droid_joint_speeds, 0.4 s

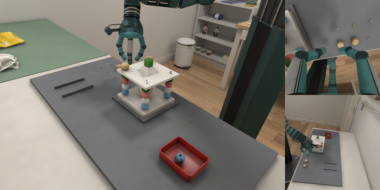R joints -2 16 78 40 -91 93, 469 83 100, 0 0 -100, 0 -100 0, 39, tips 0 -28 152, 24 14 153, -24 14 152. Torso joints 836. Base. Camera 425 835 429, -1 -83 -56, -100 -2 5

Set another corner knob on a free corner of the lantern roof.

[0.12, 0.32, -0.80, -0.07, -0.04, -0.79, 0.74, 0.000, 0.000, 0.000, 0.000, 0.000, 0.000, 0.000, 0.000, 0.000, 0.000, 0.000, 0.000, 0.000]
